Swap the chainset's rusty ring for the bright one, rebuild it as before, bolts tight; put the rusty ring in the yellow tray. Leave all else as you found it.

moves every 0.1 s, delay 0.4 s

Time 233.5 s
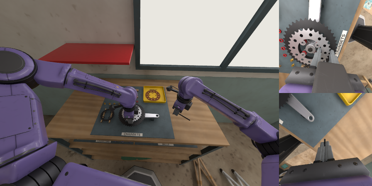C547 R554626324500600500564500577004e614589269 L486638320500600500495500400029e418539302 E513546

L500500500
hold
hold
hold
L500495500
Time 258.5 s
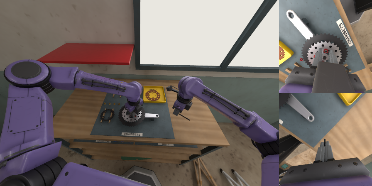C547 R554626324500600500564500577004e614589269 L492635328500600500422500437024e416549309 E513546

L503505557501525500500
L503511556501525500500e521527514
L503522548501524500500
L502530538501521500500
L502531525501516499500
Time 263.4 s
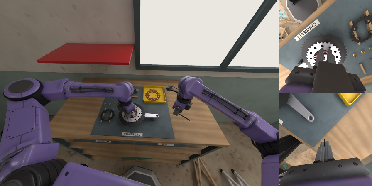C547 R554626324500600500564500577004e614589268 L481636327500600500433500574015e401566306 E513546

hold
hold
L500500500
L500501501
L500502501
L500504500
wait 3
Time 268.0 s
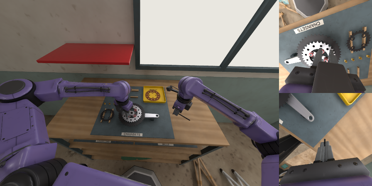C547 R554626324500600500564500577004e614589269 L474633327500600500405500533024e395563302 E513546

L451517497499430501500
L456520498499432501500
L463522498500435501500
L474521499500446501500
L484518499500460501500
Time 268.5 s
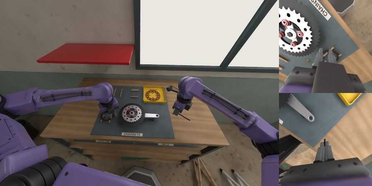C547 R554626324500600500564500577004e614589269 L453637326500600500427500432019e380569286 E513546

L493511500500477501500
hold
hold
hold
hold
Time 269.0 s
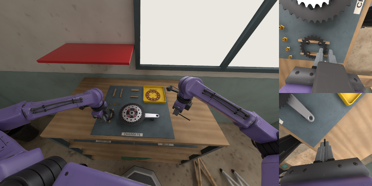C547 R554626324500600500564500577004e614589269 L442646325500600500493500400019e375575278 E513546

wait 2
L500505500500501499500
L500509499500502499500
L499509499
L500506500
L500504500
L500505500
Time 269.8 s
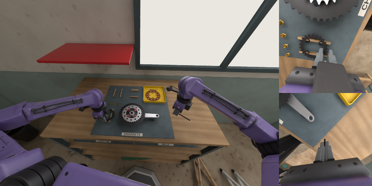C547 R554626324500600500564500577004e614589269 L442647325500600500495500400019e375575278 E513546

L500504500
hold
L500501501
hold
L500500500500500500481
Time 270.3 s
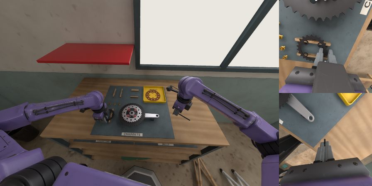C547 R554626324500600500564500577004e614589269 L442650325500600500494500400019e375576278 E513546

hold
hold
hold
hold
hold
L500495500
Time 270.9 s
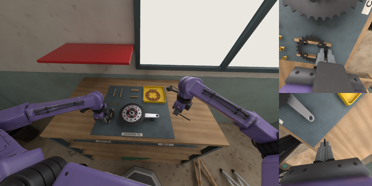C547 R554626324500600500564500577004e614589269 L442650325500600500494500400013e375576278 E513546

L501489500
L505483500
L510479499
L520473498
L530469497
L542470496
L550476496e530468535
L555485495500499500500e539470539
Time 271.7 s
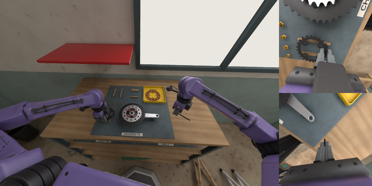C547 R554626324500600500564500577004e614589269 L443645325500600500494500400013e375574279 E513546

L558493495500499499500
L557497495
L553499495
L544502496
L533504497e530496518
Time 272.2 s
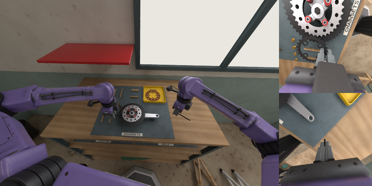C547 R554626324500600500564500577004e614589269 L464634323499600500494500400013e390559295 E513546

L521508499
L511510500
L504508500
hold
hold
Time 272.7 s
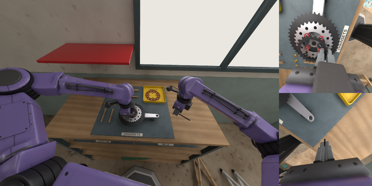C547 R554626324500600500564500577004e614589269 L484634322500600500495500400013e406553306 E513546

hold
L500500500
hold
hold
L500500500
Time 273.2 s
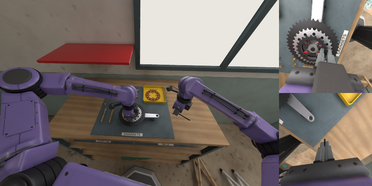C547 R554626324500600500564500577004e614589269 L486637322501600500495500400013e407554306 E513546

hold
hold
hold
L500501501500500501500
L500502501
L500503500
L500503500
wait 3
L500501499499500500510
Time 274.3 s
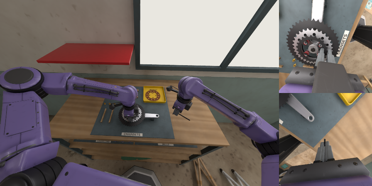C547 R554626324500600500564500577004e614589269 L486637322500600501495501400013e408554307 E513546

L500501499499500500506
hold
hold
L500499500
L499494501500499500500
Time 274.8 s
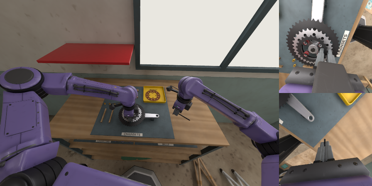C547 R554626324500600500564500577004e614589269 L486638322500600500495500400019e408554307 E513546

L498489503
L492487511501496500500
L486489520500494500500
L477493533500491500500
L470497544500490500503e484510494
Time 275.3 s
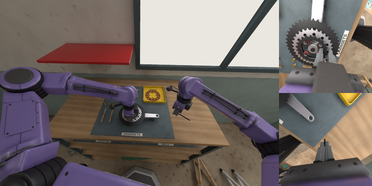C547 R554626324500600500564500577004e614589269 L486636322500600500495500400019e408554306 E513546

L465500551500490500500e484513495
L462503553500490501500e488513497
L463509553500490501500e493512500
L465516550501491501500
L472524541501491500500
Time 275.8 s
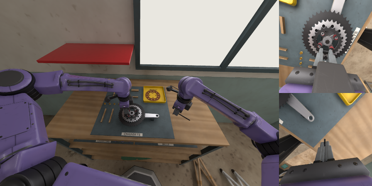C547 R554626324500600500564500577004e614589269 L475633337500600500508500400022e402556304 E513546

L479529530501492500500
L487527518501494500500
L493521510
L498512504
hold
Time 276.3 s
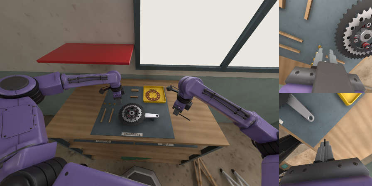C547 R554626324500600500564500577004e614589268 L461641357500600499522499402022e401561305 E513546

hold
L500500500
hold
L500501500
L500505500
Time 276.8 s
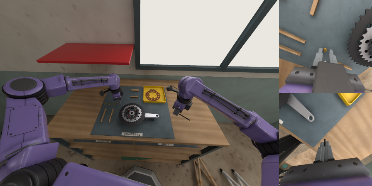C547 R554626324500600500564500577004e614589269 L460646360500600500525500403022e401563306 E513546

L500510500
L500510500
L500506500
hold
L500501499
L500500499500499500478
hold
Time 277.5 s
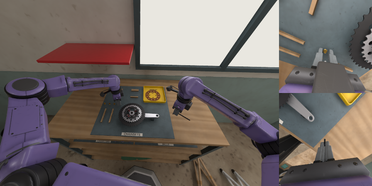C547 R554626324500600500564500577004e614589269 L460649360500600500525500403022e402564307 E513546

hold
L500500500
hold
hold
L500495500e498501499
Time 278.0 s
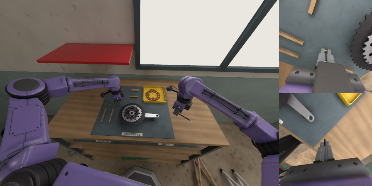C547 R554626324500600500564500577004e614589269 L460650360500600500525500403008e402564307 E513546

L500489500e497499498
L500485500
L501483499500495500500
L506476496500478500500
L513469492500459500500
L521467486500445500500e511472497
L527471482499439500500e515470497
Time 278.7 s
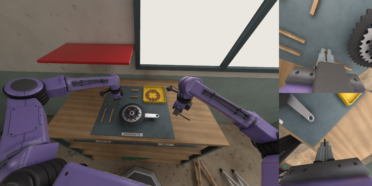C547 R554626324500600500564500577004e614589269 L460645360500600500527500404008e401564306 E513546

L531478478499436500500e521470498
L534484477500436500500e526468498
L537490475500436500500e531468498
L538494475500436500500e535468497
L537496475500436499500e538469495
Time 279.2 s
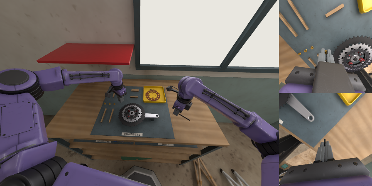C547 R554626324500600500564500577004e614589269 L469633354500600500587500451008e406551305 E513546

L534497477500436499500e539470492
L530500480500436499500e539472490
L524503483500439500500e538476490
L517507488500451500500e531484492
L510510493500465500500e522491495
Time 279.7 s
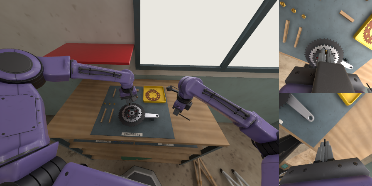C547 R554626324500600500564500577004e614589269 L484630344499600500593501537008e418540303 E513546

L504508497500481500500
hold
hold
L500500500
L500500500501500500500
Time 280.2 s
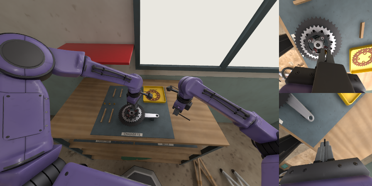C547 R554626324500600500564500577004e614589269 L492633338499600500539501592008e435530300 E513546

hold
hold
hold
L500500500499500499500
L501501500
L501503500
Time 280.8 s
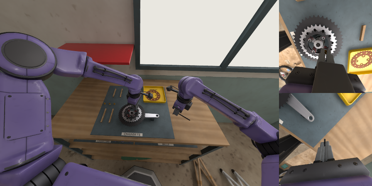C547 R554626324500600500564500577004e614589269 L492633338499600500537500593008e435530299 E513546

L501504500
hold
hold
L500500499
hold
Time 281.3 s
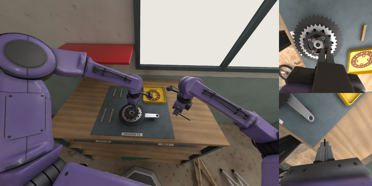C547 R554626324500600500564500577004e614589269 L493634338500600500537500593008e435530300 E513546

hold
L500501500
L500502500500504500500
L500502500500524500500e490509507
L500501500500547500500
L500500499500563499500e475522514
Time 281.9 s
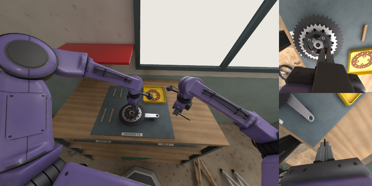C547 R554626324500600500564500577004e614589269 L493634338500600500538500593008e435530300 E513546

L500500499500569499500
L500500499500571499500e475526514
L500500499500571500500
L500500500500571500500e480527512
L500500500500570499500
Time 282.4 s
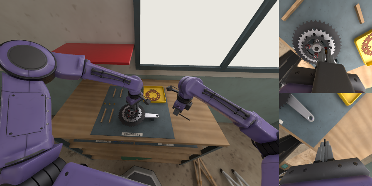C547 R554626324500600500564500577004e614589268 L493634337500600500587500549008e428537304 E513546

L500500500500570499500e483527509
L499500500500570499500
L499500500500570500500e487525507
L499500500500571500500
L499500500500571500500e491522505
